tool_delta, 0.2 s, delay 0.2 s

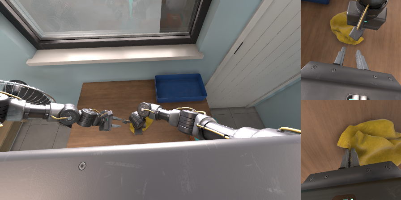R -77 840 227, -3 100 2, -5 -2 100, 5. L -199 740 241, 56 81 14, 6 13 -99, 32. Base. Camera 855, 0 88 48, 100 0 0

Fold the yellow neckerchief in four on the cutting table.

R499499496500500500502 L500500500 B500500500
